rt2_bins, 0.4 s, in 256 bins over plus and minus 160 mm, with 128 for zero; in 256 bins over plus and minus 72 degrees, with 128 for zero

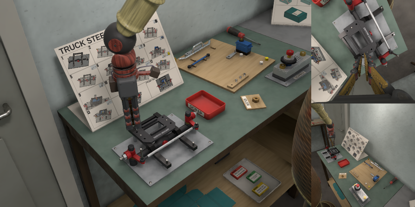R 485 454 982, -1 0 -100, -91 42 0, 8. Base. Camera -200 773 1621, 68 -40 -61, -55 -83 -7

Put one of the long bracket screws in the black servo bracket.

0 128 127 122 128 129 128 240 128 128 128
